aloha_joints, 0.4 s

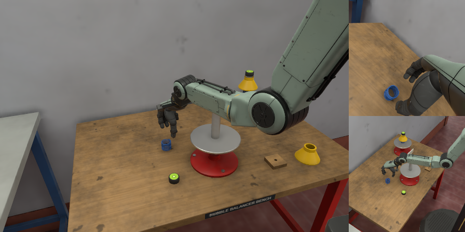R joints -25 13 72 -7 -49 11, 615 249 102, 0 0 -100, 96 28 0, 63, tips 19 16 149, 31 97 150, 8 98 150, -13 49 80. Torso joints 830. Base. Camera -241 351 669, 85 -13 -51, -17 -98 -4
[-0.432, 0.229, 1.261, -0.115, -0.852, 0.195, 0.55, 0.019, 0.016, 0.149, 0.031, 0.097, 0.150, 0.008, 0.098, 0.150, -0.013, 0.049, 0.080, 0.830, 0.000, 0.000, 0.000]

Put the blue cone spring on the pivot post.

[-0.457, 0.290, 1.013, -0.164, -0.668, 0.268, 0.45, 0.019, 0.021, 0.149, 0.030, 0.092, 0.150, 0.008, 0.094, 0.150, -0.013, 0.049, 0.079, 0.830, 0.000, 0.000, 0.000]
